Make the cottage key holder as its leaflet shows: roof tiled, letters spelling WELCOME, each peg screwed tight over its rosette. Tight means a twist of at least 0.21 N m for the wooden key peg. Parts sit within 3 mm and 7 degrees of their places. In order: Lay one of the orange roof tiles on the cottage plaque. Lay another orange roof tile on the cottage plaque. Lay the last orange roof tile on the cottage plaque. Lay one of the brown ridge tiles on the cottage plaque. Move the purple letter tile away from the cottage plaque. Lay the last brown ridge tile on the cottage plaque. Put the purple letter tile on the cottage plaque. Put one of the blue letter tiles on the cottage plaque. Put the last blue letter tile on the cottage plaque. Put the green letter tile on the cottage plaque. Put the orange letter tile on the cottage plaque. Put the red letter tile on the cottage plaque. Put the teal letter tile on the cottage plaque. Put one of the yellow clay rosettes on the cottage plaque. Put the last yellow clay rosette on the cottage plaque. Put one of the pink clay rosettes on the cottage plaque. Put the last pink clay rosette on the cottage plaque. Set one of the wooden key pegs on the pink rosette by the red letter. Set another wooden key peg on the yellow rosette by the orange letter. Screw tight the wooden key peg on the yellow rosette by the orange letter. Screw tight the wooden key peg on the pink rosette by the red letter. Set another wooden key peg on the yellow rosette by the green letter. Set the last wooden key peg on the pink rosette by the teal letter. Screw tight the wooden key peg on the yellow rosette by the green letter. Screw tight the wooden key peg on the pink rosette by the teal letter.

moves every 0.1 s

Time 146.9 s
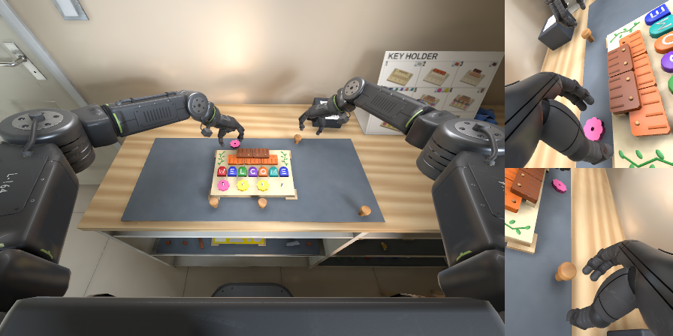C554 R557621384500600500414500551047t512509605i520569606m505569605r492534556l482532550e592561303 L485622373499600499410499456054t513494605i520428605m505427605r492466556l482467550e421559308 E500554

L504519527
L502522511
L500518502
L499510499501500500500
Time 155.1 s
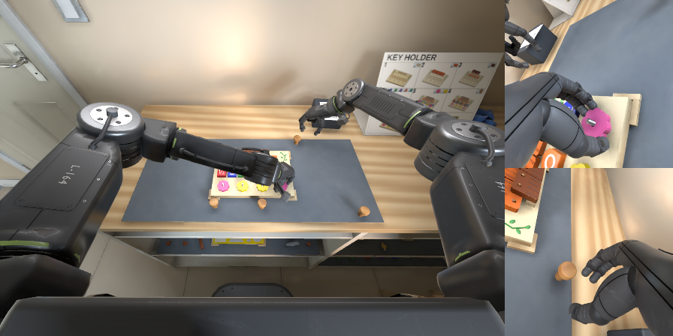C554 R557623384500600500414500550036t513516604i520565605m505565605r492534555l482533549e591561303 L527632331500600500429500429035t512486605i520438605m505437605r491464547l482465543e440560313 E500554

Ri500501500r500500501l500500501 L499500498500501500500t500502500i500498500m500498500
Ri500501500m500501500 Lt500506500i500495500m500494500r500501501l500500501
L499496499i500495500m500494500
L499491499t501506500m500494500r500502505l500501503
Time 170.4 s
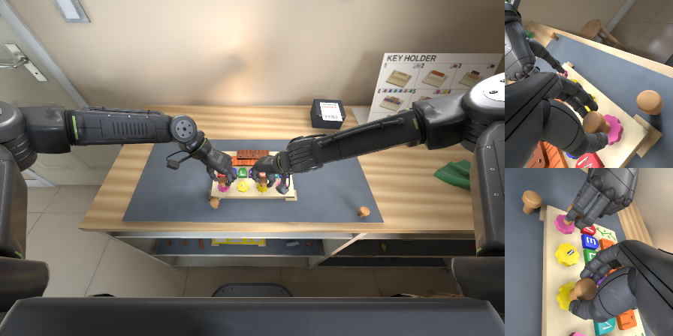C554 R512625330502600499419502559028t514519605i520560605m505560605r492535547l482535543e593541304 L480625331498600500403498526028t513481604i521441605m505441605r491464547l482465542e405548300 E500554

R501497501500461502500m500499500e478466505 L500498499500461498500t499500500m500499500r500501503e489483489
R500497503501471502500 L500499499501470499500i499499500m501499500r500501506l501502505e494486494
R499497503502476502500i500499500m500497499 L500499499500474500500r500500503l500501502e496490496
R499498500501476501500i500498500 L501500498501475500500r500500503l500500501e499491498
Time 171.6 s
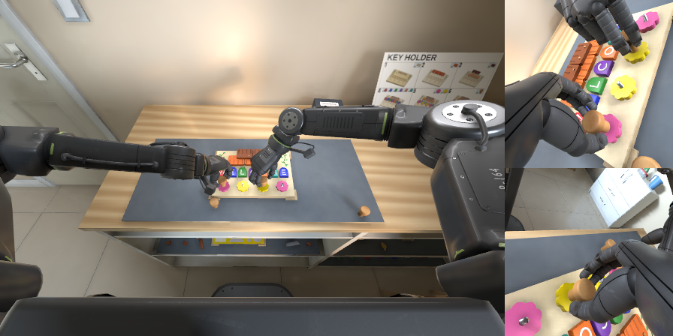C554 R512624331501600500416500446029t513518605i520559606m505560605r492534554l482533548e587555307 L479624331498600498441498419029t513481604i520440605m506439605r491466555l482467549e399550295 E500554

R499499499500449500500i500501500r500500501l500500501 L500498500502447499500l500500501
R499499499500468500500r500500501l500500501 L500498500
Rr500500501 L501499499502486501500
Rl500500501 L501499498501496501500
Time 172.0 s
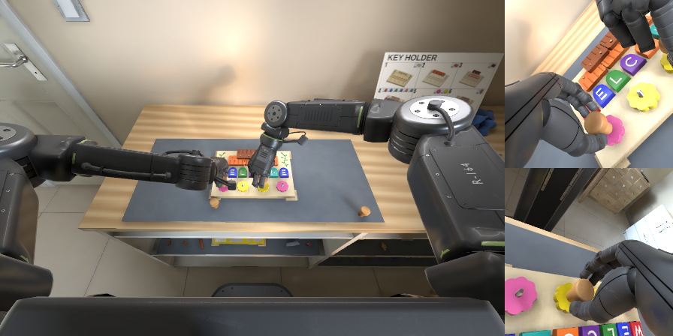C554 R512624331499600500448499414029t513518605i520560606m505560605r492534555l482532549e577555310 L480624331500600500484500401029t513481604i520440605m506440605r491466555l482467550e404557298 E500554

hold
L500500499
R500499499500501499500t499506500i500495500m500496500 L500500499500501500500t500497500i500503500m500503500
R500499499500503499500t499507500i500493500m500495500e501496499 L500500499500504500500t500495500i500504500m500504500
R500499499501511499500i500493500m500494500e507496498 L500500499500512500500i500504500m500504500
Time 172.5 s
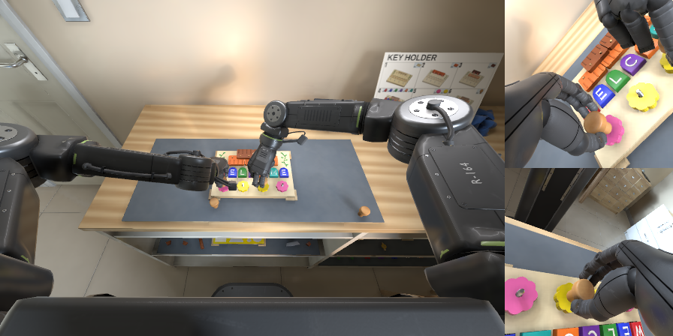C554 R512624331500600500448500415023t513522605i520557606m505558606r492534555l482532550e576555311 L480624331500600500483500401025t513479604i520442605m506442605r491466555l482467550e404558298 E500554

R501500498501530500500t500503499i499498499m500499499e523492493 L500500499499530500500t500499500i500504500m500504500
R501500498501547500500t501508498i499496499m500497499 L500500498499547500500t500498500i500501500m500501500
R501500498500558500500t502513496i499494498m500495498r500500498l501501498 L500500497499557500500t500493498i500503499m500502499r500500499l500500499
R500499498500558501500t503516496i499492498m500493498e529493489 L500500497500558499500t501488497i499506498m500504498r500500497l501500498e494464495
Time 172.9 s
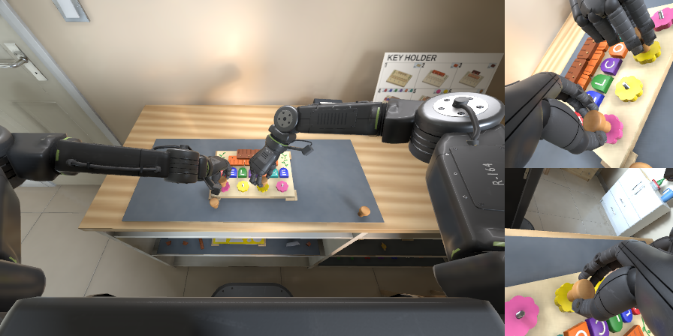C554 R512624331502600501418502443021t512523605i521556606m505557605r492534555l482533549e585552308 L480624331498600499445498417023t513478604i520442606m505442605r491466555l482467550e399553294 E500554

R500499498500552501500r500500498e524477489 L500499498500552498500t501488497i499507498m500507498e503463502
R500499498501545502500r500500498l500500498 L500498499500544498500i499507498l501500498e505474504
R501499498501537502500r500500498 L500498500500536498500r500500498l500500498e504493503
R500499499501531501500r500500498l500500498e496469499 L500498499500531499500m500508497r500500498e501507501
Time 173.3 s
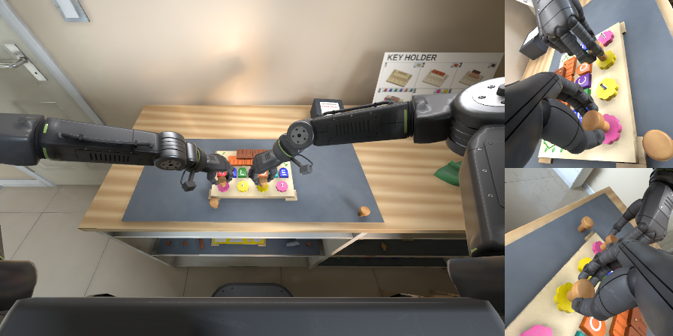C554 R512624330501600501400501494020t513523605i521556606m505556605r492534552l482533547e591543304 L479624330499600499410499457021t512476604i520443605m505442605r492466552l482467547e399544294 E500554

R500499499500529500500e485465502 L501499499500529499500r500500498l500500498
R500499499500528500500r500500498l500501498e474460504 L501499498500529499500
R500500497499526500500e484474502 L501499498500527499500m500507498r500500498l500499498
R499499497499524501500 L501499498500525499500
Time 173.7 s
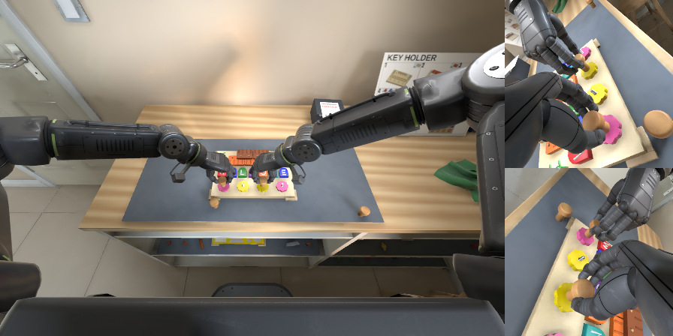C554 R512624331501600501403501525020t513523605i521556606m505556605r492534550l482534545e586531305 L479624331500600500401500487021t512477604i520443605m505443605r492467550l482467545e399549295 E500554

R499500497499529501500r500501498l500501498 L501499498500529500500
R500500498501538500500 L501499498500537500500r500499498l500499498
R501499499502550500500 L501499498500549500500
R501499500502559500500 L501499498500558499500e533513523
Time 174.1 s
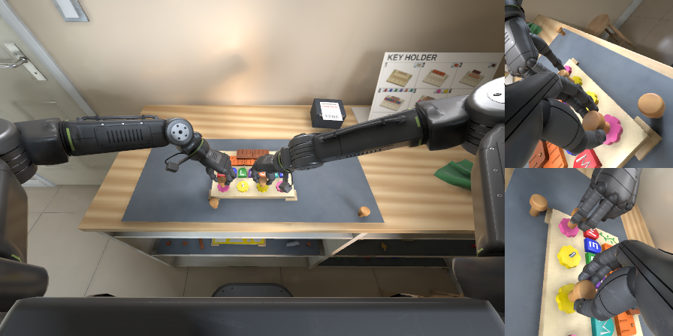C554 R511624330502600499419502559020t510524605i521555606m505557606r492535548l482535543e595545302 L479624331499600500403499525021t513477604i520444605m505443605r492466548l482465543e402554297 E500554

R501499501502565501500t506514496i498493498m500492497r499501499e489540506 L500499498500564499500e545506530
R501499500502566501500e470524515 L501499498499565499500i499505499r500499500e552493531
R501499500502551501500 L501499498499550500500e543488524
R501499499502531500500e477503511
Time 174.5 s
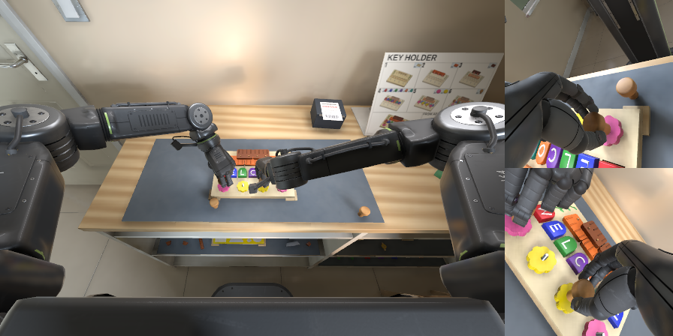C554 R512624330500600500475500597020t514523605i520556606m505556605r491536547l482535543e589555305 L480624330501600499441501581021t513479605i519445605m505444605r492465547l482465543e416554306 E500554

L500499498500512501500
Lt500486496i500503499m500504498r500499499
Rt500515496m500495498
hold
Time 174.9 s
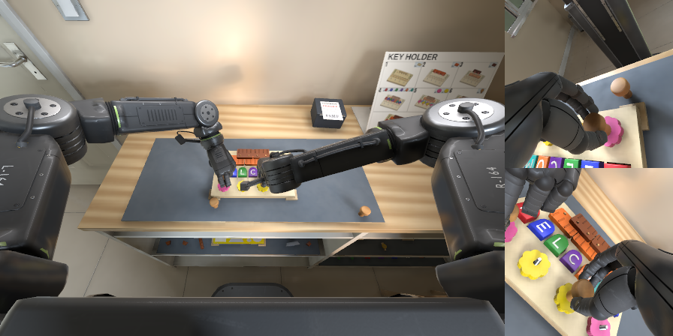C554 R512624330500600500487500599020t514523605i520556606m505556605r491536547l482535543e587554307 L480624330500600499450501587021t514479605i520445604m505445604r492464547l482465542e419552307 E500554

L501499499500500500500
hold
hold
hold
R501499499500495500500t500511497i499494498m500496498 L501500498502495502500t499490497i500502500m500502499
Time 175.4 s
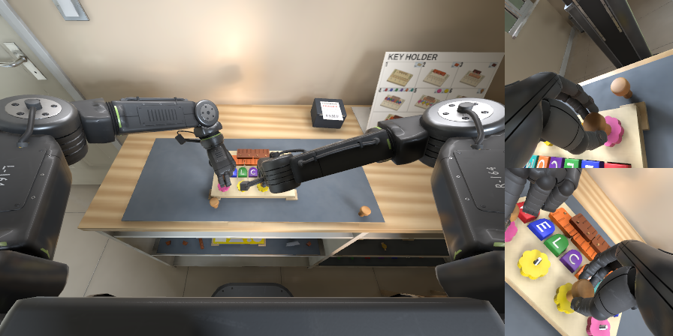C554 R512624330501600500486500599020t514523605i520556606m505556605r491536547l482535543e587554307 L480624331501600499450502587021t514479605i520445604m505445604r492464547l482465542e420553307 E500554

R501499499499487500500t500503500i500498500m500499500 L500500498502487502500t500497500i500501500m500501500
R501499499499470500500t500499500i500501500m500501500 L500500499502470502500t500501500i500499500m500499500
R501500499499452500500t500499500i500501500m500502500e525480489 L500500499501452501500t500501500i500498500e467493483
R500500499499439500500t499498500i500502500m500502500 L500500500501439500500t501501500i500497500m500498500
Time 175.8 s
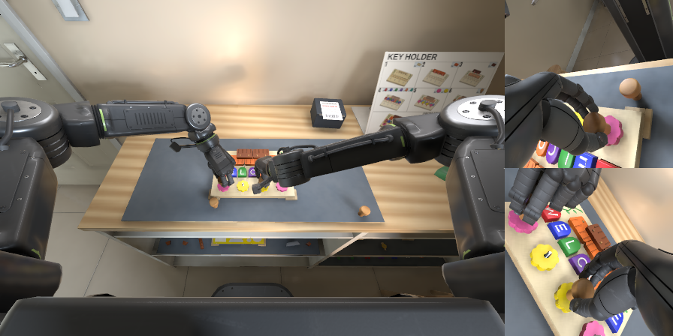C554 R512624330502600499453501588024t514521605i520558606m505558605r491536547l482535543e591551305 L480624331499600500424499565025t513481605i520444605m505443605r492464547l482465542e414552305 E500554

R500500498499435501500t499498500i500502500m500502500 L499499500501435500500t501501500m500498500
R500498499499441502500t500496500i500503500m500503500e496458498 L499499499501440499500i500499500e470480481
R500497499500450502500i499503500m500503500e484458503 L500498499501449498500
R500496502501462502500i500502500e482468504 L500498499501460498500e488482491
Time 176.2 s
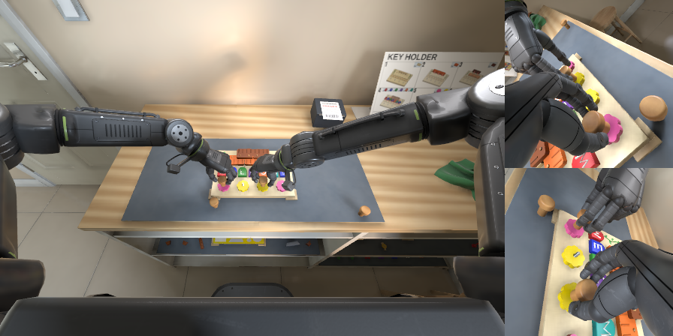C554 R512624330502600499409503542031t514518605i520561606m505562605r491536547l482535543e592539304 L480624331499600501400498505027t514481605i520442605m505441605r492464547l482465542e404545299 E500554

R500497503501471502500e492490503 L500498499501470499500e492489492
R500498502501475502500t499500500i500499500m500499500r500499502l500500501 L500499499500474499500e495492495
R500499500500475501500m500498500r500498505l500498505 L501500499500476500500i500501500e497495497
R500499498500475501500r500500504l500499504 L501499499500476500500e497498497
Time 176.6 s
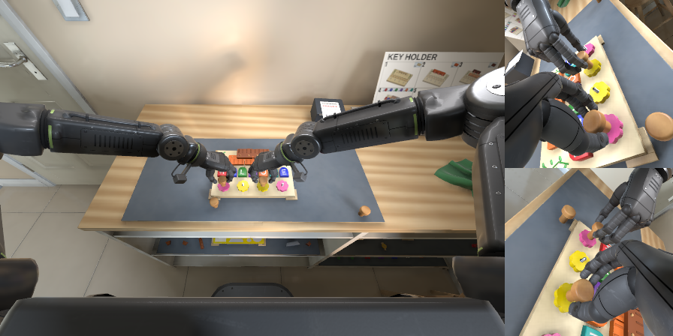C554 R512624331501600500401501514031t513517605i520561606m505561605r491534550l481534546e592539304 L479624331499600500403499475027t514481605i520442605m505441605r492464547l482465542e401542296 E500554

R501499498500475501500t499501499i500499499r500500502l501498503 L501499498500476500500e493505495
R500499498500471501500r500500502l501499502 L500499498501472500500
R500499499500465500500l501499502 L500500498501465500500
R500500499499456500500 L500500499501456500500
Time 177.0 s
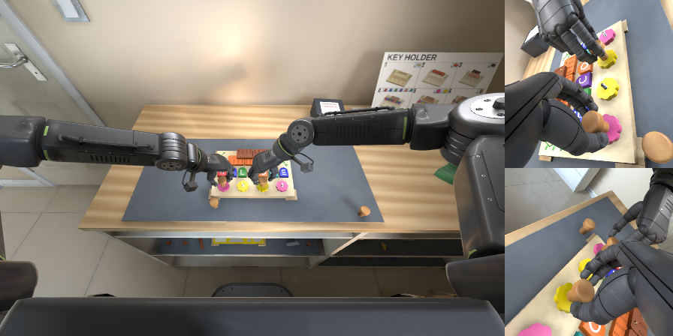C554 R512624331501600500402501480029t513518604i520560605m505560605r491534553l482532548e593550304 L479624330498600499416498446028t514481605i520442605m505441605r492464547l482465542e399545294 E500554

R500500499499448500500r500500502l500500501e473524512 L500499501502447499500
R500500499499440501500l500500501e458515518 L500499501502439499500
R499499499500437501500e450505519 L500498501503435499500i499501499m500502499e521526517
R499498499500450501500r500500501l500500501 L500498500503449499500i499502499
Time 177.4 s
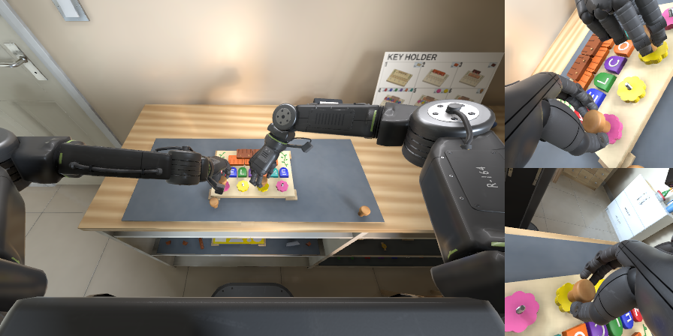C554 R512624331500600500434500425029t513518604i520560605m505560605r491534555l482532549e583555308 L480624331499600499467499406027t514481605i520442604m506441604r492464547l482465542e400556295 E500554

R499498499500470500500 L501498500502469499500m500501500
hold
L501499498
hold
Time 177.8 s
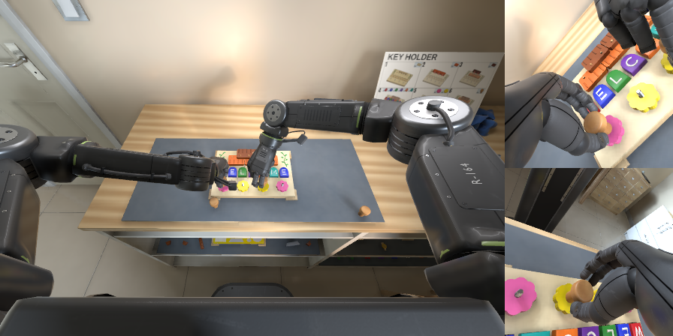C554 R512623331500600499449500414029t513518604i520560605m505560605r491534555l482532550e577555311 L480624331500600501485501401027t514481605i519443604m506442604r492464547l482465542e403558298 E500554

L500500498500500501500i500500501
L500500499
hold
R501500499500501500500t500504500i500497500m501495500 L500499499500501500500t499495500i500498501m500503501r500502509l501502508
R501500498501504500500i500496500 L500499499500504500500t499494500i500498500
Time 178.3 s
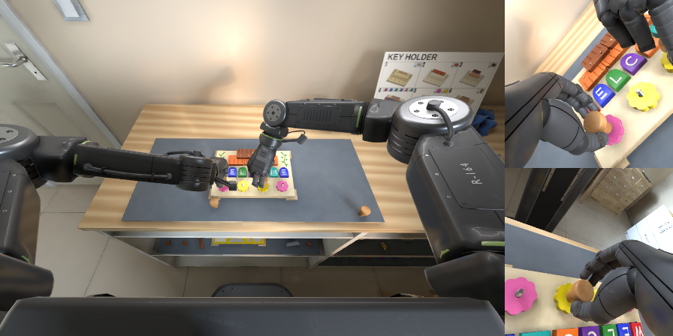C554 R512623331500600499448500414025t513520604i520559605m505558605r491534555l482532550e576555311 L480624331499600500484500401025t514479605i520441606m506443605r492466551l482467546e404558298 E500554

R500500498501513500500t500504500i500496500m500495500e510495497 L500499499499513500500t499494500m500504501
R500500499501532500500t500499500i500496500m500499499 L500500499499532500500t499497499i500503499m500501499
R500500499501548500500i500496500e535490488 L500500499499549500500t500493498i500505499m500504498r500500499l500500499e481480485
R501500499500557501500t501501500i499500500m500499500 L500500498499558500500t500488496i500507499m500506497r500500497l500500498
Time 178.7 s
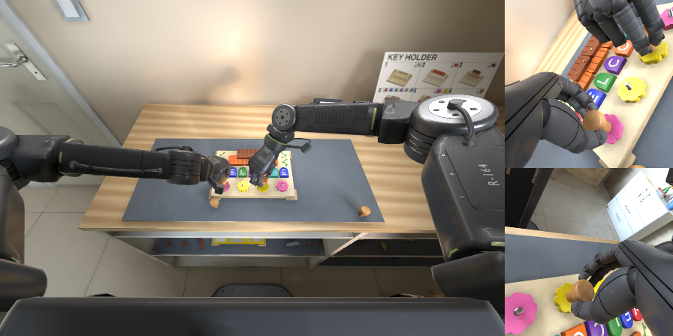C554 R512624330501600501422502438024t512519604i520555605m506557605r491534555l482532550e583554309 L480624331499600499450499413022t514477605i520442605m505443605r492466555l482467550e400555295 E500554

R501499499500557501500t501506499i499499499m500496499e535482486 L500499498500558499500t500487496i499507498m500507497
R501498499500551502500t501511498i499496499m499494499r500500498l501501498 L500499498500551499500i499507499r500500498l501500498
R501498499500544502500t501514496i499493498m499492497e514471492 L500499499500543498500t501489497m500509497r500500498l501500498e506473505
R501498498500537502500t501512497r500500498 L500499500500535499500r500500498e505491504
